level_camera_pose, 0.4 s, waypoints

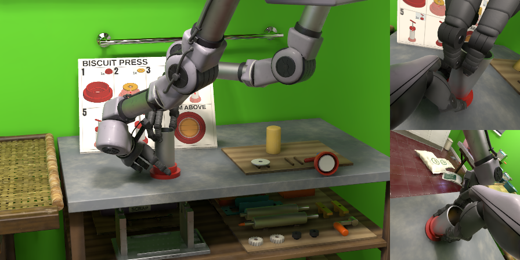R -85 475 1682, 0 100 0, -59 0 -81, 46, tips 13 16 124, 23 76 125, 5 77 126, -12 41 57, -27 39 52. L -92 568 1684, 71 68 20, 30 -3 -95, 61, tips 15 -8 124, 24 -80 126, 5 -87 125, -12 -43 55, -28 -40 51. Base. Camera 1349, 0 27 96, 100 1 0
R479619670500600500441500419046t500500500i500500500m500500500r500500500l500500500 L477642671571568520530497405061t500500500i500500500m500500500r500500500l500500500 B500500500

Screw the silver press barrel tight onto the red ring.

R479619670500600499419500441030t508533492i499484497m500481494r500502499l500501499 L477643671571568520530496405046t504456489i500521497m498523495r500501501
